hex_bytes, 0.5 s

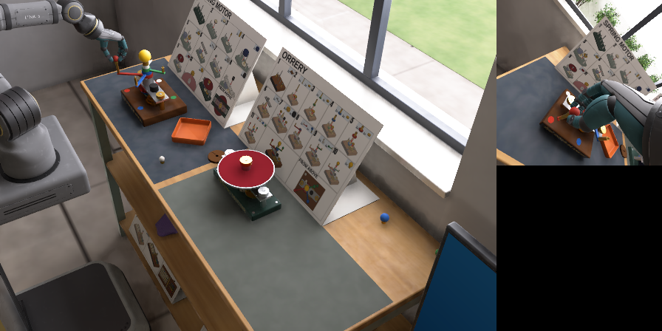R -413 888 1505, 0 100 0, 88 0 47, 11, tips 13 25 104, 20 50 105, 5 49 105. Base. Camera 1043, 0 66 75, 100 0 0

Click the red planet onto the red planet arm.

846834812800800800D667F678781B80E84C8177F983A813800800800
